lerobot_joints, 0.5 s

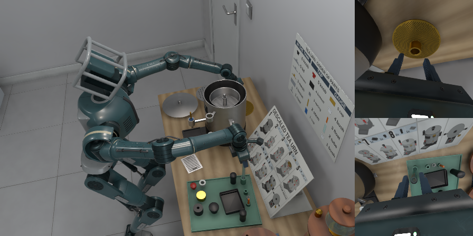R joints 109 22 -123 51 -62 72 11, 651 -223 174, 17 4 -98, 20 -98 0, 28. L joints 88 32 -105 45 109 -52 -22, 695 290 62, 39 -21 -90, 50 87 1, 52. Torso joints 333. Base. Camera 518 -1146 1432, -10 69 -71, 99 2 -11
{"right_j1.pos": 108.6, "right_j2.pos": 21.7, "right_j3.pos": -123.0, "right_j4.pos": 51.3, "right_j5.pos": -62.1, "right_j6.pos": 71.9, "right_j7.pos": 11.4, "right_grip.pos": 26, "left_j1.pos": 87.5, "left_j2.pos": 31.9, "left_j3.pos": -104.5, "left_j4.pos": 44.8, "left_j5.pos": 108.9, "left_j6.pos": -52.3, "left_j7.pos": -21.8, "left_grip.pos": 47, "t1.pos": 332.6, "forward.pos": 0.0, "left.pos": 0.0, "turn_left.pos": 0.0}

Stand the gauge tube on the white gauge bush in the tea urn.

{"right_j1.pos": 108.7, "right_j2.pos": 21.7, "right_j3.pos": -123.0, "right_j4.pos": 51.4, "right_j5.pos": -62.1, "right_j6.pos": 71.9, "right_j7.pos": 11.6, "right_grip.pos": 8, "left_j1.pos": 87.5, "left_j2.pos": 31.9, "left_j3.pos": -104.6, "left_j4.pos": 44.9, "left_j5.pos": 108.9, "left_j6.pos": -52.3, "left_j7.pos": -21.8, "left_grip.pos": 47, "t1.pos": 332.6, "forward.pos": -0.2, "left.pos": 0.1, "turn_left.pos": 0.0}
